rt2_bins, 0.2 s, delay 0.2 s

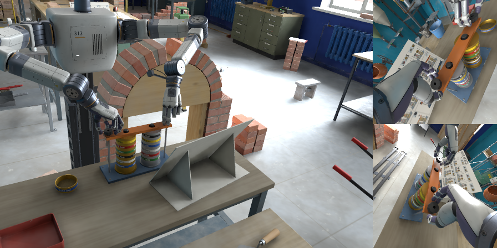R 540 -60 216, 0 0 -100, 24 97 0, 40, tips 15 19 124, 23 74 125, 6 75 125, -10 40 66, -21 39 60. L 539 199 215, -1 1 -100, -85 53 1, 41, tips 15 -19 124, 24 -74 125, 6 -75 125, -10 -40 66, -21 -39 60. Base. Camera 1555 -395 856, -72 50 -49, 52 85 10

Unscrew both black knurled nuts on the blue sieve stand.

0 127 127 128 129 128 92 148 128 128 128 128 128 128 128 128 128 128 128 128 128 128 128 128 129 128 129 129 90 146 128 128 128 128 128 128 128 128 128 128 128 128 128 128 128 128 128 128
